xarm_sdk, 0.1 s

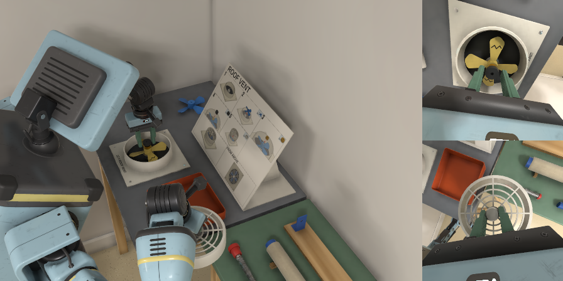R 379 -292 183, 37 23 -90, 50 -86 -1, 27. L 463 193 72, -1 0 -100, -99 11 1, 37. Base. Camera 46 -972 1118, 38 66 -65, 86 -50 -1
right.set_servo_cartesian([378.5, -291.9, 183.4, -179.5, -25.9, 29.9])
right.set_gripper_position(207)
left.set_servo_cartesian([462.7, 192.9, 71.8, 179.5, 0.2, -96.5])
left.set_gripper_position(282)
base.move(0.0, 0.0, 0.0)

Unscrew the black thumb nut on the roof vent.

right.set_servo_cartesian([378.4, -292.0, 184.0, -179.5, -25.9, 29.9])
right.set_gripper_position(123)
left.set_servo_cartesian([462.8, 193.0, 72.8, 179.5, -0.5, -123.5])
base.move(-0.1, 0.1, 0.0)
